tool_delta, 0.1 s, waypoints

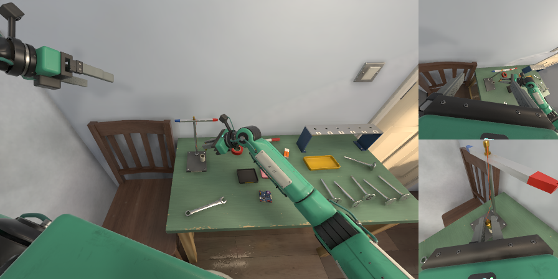R -12 525 505, -73 58 36, 44 -1 90, 14. L -308 197 429, 45 61 65, 89 -28 -35, 110. Camera 660, 0 70 71, 100 0 0

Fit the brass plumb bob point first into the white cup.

R489498527502500498486 L500501500500500500500
